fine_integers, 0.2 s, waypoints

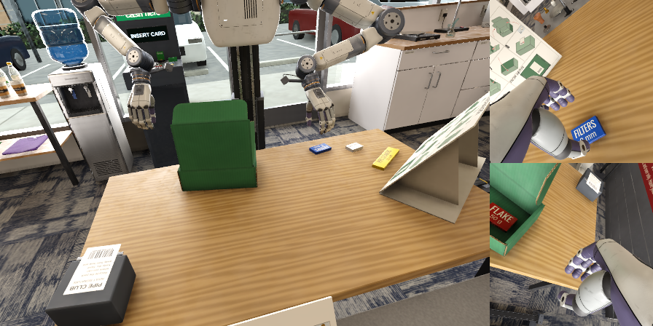R 324 -349 175, -9 0 -100, 100 0 -9, 29, tips 15 25 124, 21 69 125, 4 69 126, -12 69 121, -27 71 109. L 301 256 109, 0 0 -100, -91 -41 0, 65, tips 15 -7 124, 21 -87 125, 4 -87 125, -12 -87 122, -28 -90 109. Base. Camera 1212 26 528, -85 -4 -53, -1 100 -7
32351,-34904,17471,-21735,-21759,1034,2881,1483,2487,12427,2101,6853,12547,444,6882,12552,-1244,6903,12140,-2712,7124,10919,30137,25635,10886,26355,-17060,32,6529,1509,-668,12426,2085,-8691,12542,404,-8703,12499,-1243,-8734,12181,-2782,-8974,10905,0,0,0

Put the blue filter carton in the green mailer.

32424,-34937,17461,-21738,-21758,1037,2890,1480,2477,12487,2100,6922,12558,446,6880,12553,-1242,6955,12144,-2716,7108,10919,29395,27521,7613,26518,-16860,-34,6551,1513,-674,12429,2086,-8719,12544,401,-8777,12477,-1245,-8716,12181,-2801,-9045,10924,6,-19,3
